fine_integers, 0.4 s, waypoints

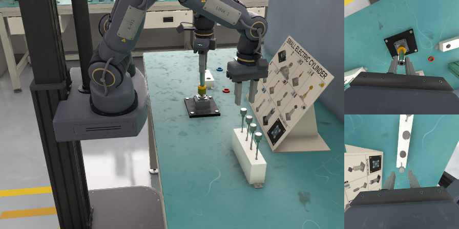R 459 -304 184, 0 0 -100, -98 -20 0, 35. L 390 3 169, 0 0 -100, 41 91 0, 19. Base. Camera 136 -1270 680, 9 87 -48, 99 -11 -1
45909,-30446,18399,-24287,19898,43,3486,38999,323,16949,-6590,-30681,54,1894,0,0,0

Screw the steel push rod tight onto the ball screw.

45922,-30476,18430,-24321,19844,92,3486,38994,340,17006,-5122,-30964,84,3107,-35,17,-5
